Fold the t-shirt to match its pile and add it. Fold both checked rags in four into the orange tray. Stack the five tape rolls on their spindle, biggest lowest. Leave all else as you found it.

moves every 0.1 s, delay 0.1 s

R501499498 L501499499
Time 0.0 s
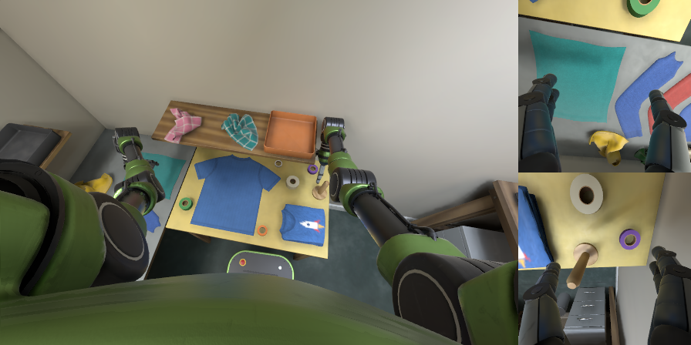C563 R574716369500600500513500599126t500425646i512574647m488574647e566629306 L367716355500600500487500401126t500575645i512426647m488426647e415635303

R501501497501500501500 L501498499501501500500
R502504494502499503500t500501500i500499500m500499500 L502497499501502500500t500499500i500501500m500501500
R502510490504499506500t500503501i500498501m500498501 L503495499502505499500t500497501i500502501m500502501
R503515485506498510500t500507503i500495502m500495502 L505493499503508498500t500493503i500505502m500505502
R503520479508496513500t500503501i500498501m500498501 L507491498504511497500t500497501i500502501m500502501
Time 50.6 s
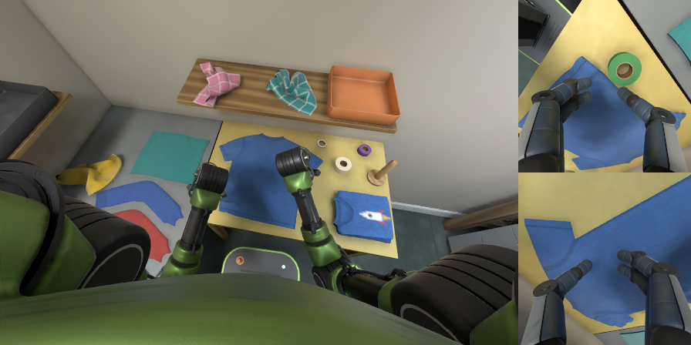C563 R538672338504600507439508421035t500474645i512526646m488526646e552652247 L457675326500600499448501586036t500527646i512474646m488474647e438650236

R547492476498519502500 L485501518500486500500
R547492476498520502500 L484501520500485500500
R547493476498520502500 L482502522500485501500
R545493477497520502500 L482503523500485501500
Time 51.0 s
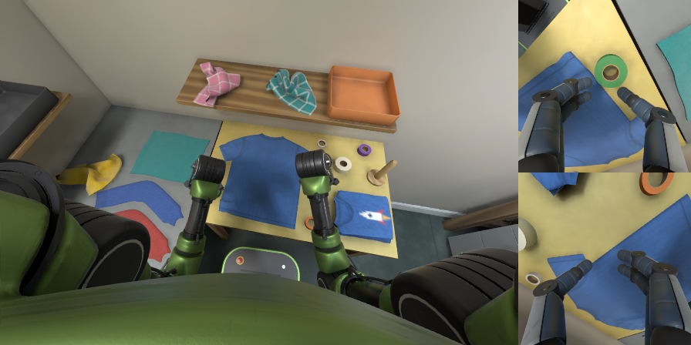C563 R554669330502600503422503438035t500474645i512526646m488526646e554653242 L451676333500600500434501575035t500527646i512475646m488474647e441652242

R541494480497518501500 L483504522500486501500
R534495483498516501500 L485504520500488500500
R525497488498512501500 L488504516501491500500
R517498492499508500500 L491503510501494500500
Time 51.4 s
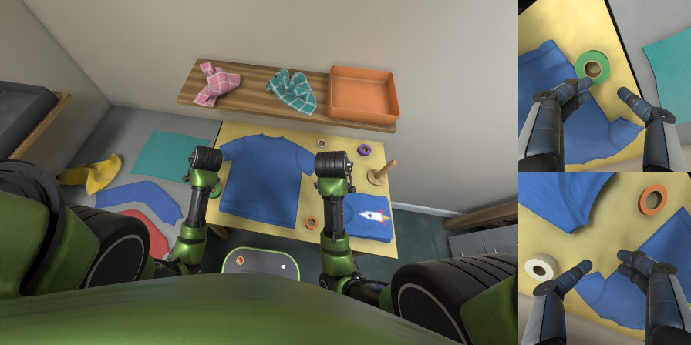C563 R565668325500600501412500452035t500474645i512526646m488526646e554653240 L446678340500600499425501566035t500527646i512475646m488474647e444653249

R509499495 L495501505
L498500502
R501499498500501500500
hold
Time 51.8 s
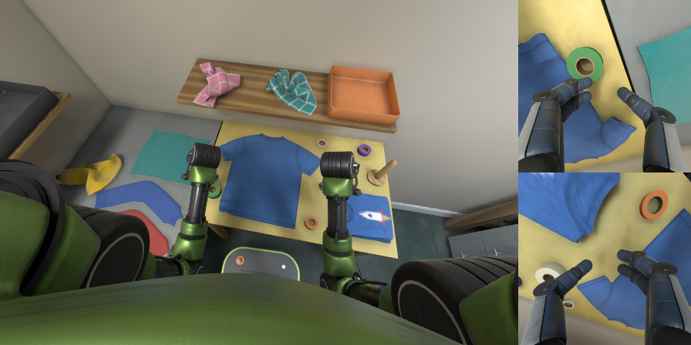C563 R567668324500600500411501454035t500474645i512526646m488526646e554653240 L445678341500600500423500564035t500527646i512475646m488474647e444653250

hold
L501501502500499501500
L502503505501497502500
L503505510502495502500
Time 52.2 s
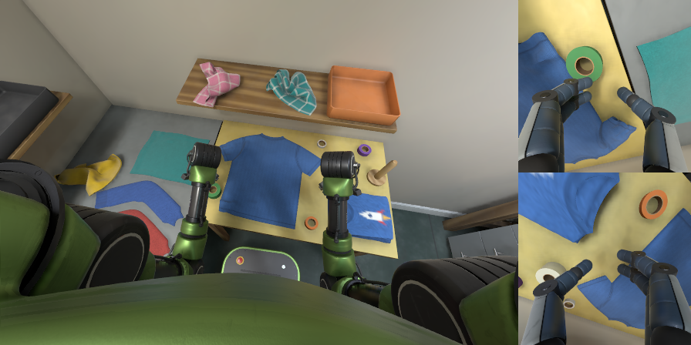C563 R567668324500600500411500454035t500474645i512526646m488526646e554653240 L446678342499600500423500563035t500527646i512475646m488474647e444653251

L504508515504493503500
L506510521505492504500
L507512525506490505500
L509512527506489505500
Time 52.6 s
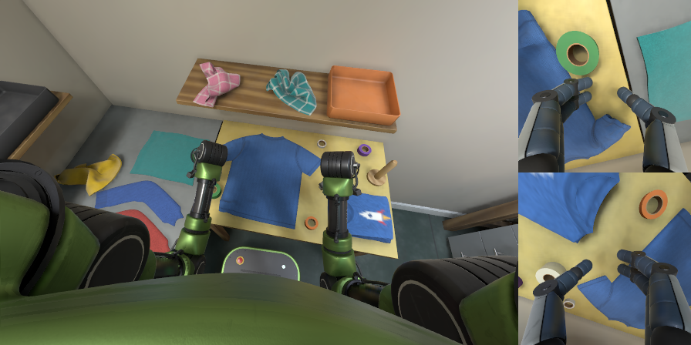C563 R567668324500600500411500454035t500474645i512526646m488526646e554653240 L447681348495600504418494556035t500527646i512475646m488474647e445653255

L509511527506489506500
R500500499 L509511526506489506500
L509510526507489506500i500499500
L509509526506489505500
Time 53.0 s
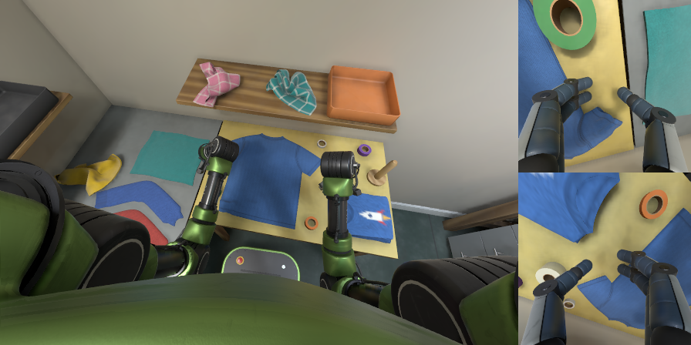C563 R567668324500600500411500454035t500474645i512526646m488526646e554653240 L450685357488599510412485545035t500527646i512475646m488474647e447652263

L510508527505489504500
L511507530503490502500
L512507533501491500500
L513506535499491499500
